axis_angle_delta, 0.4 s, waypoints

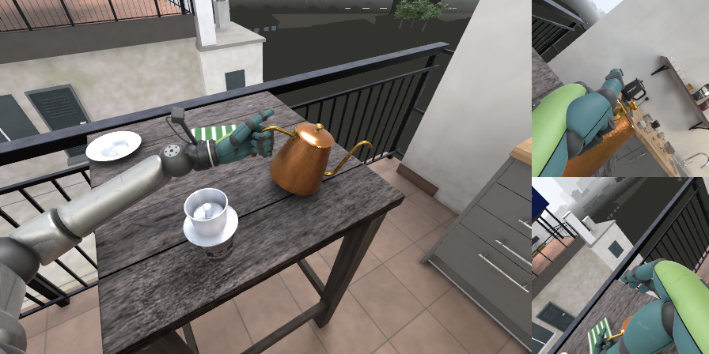R 439 -116 457, 19 94 -30, 98 -22 -5, 96, tips 15 -12 123, 21 106 124, 4 106 125, -13 107 122, -28 104 102. L 543 135 150, -10 -99 7, -100 9 -3, 0, tips 54 -100 78, 23 -50 62, 6 -45 57, -12 -43 59, -29 -52 78. Camera 129 26 456, 69 23 -69, 32 -95 0

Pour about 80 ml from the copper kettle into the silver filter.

right position: -0.1 0.0 0.0
left position: 0.1 -0.1 4.1; rotation: 0.01 -1.00 0.01 1.0; thumb: 0.1 0.0 0.0; index: 0.0 0.0 -0.3; middle: -0.1 -0.1 -0.3; ring: 0.0 0.0 -0.3; little: 0.0 0.1 -0.1
